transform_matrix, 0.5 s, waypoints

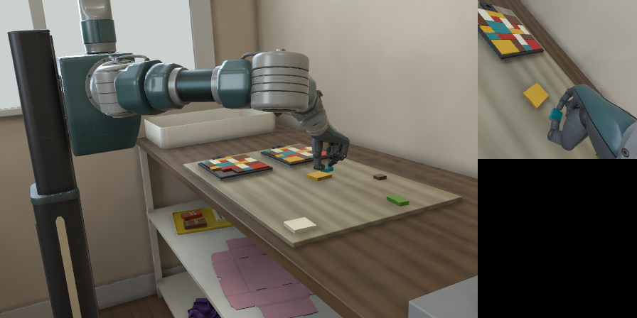R 569 -145 54, 1 0 -100, 95 32 1, 11, tips 18 29 107, 18 64 108, 6 45 62, -10 43 56, -22 41 50. Base. Camera -97 -1101 400, 38 89 -25, 91 -41 -7
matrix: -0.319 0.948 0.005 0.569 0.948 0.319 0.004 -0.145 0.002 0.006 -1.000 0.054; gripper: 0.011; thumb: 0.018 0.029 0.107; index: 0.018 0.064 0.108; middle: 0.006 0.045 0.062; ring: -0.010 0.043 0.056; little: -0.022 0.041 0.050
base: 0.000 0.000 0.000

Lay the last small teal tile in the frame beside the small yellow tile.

matrix: -0.138 0.990 0.005 0.445 0.990 0.138 0.007 0.014 0.007 0.006 -1.000 0.055; gripper: 0.000; thumb: 0.018 0.036 0.103; index: 0.019 0.055 0.105; middle: 0.006 0.045 0.063; ring: -0.010 0.044 0.055; little: -0.021 0.041 0.050
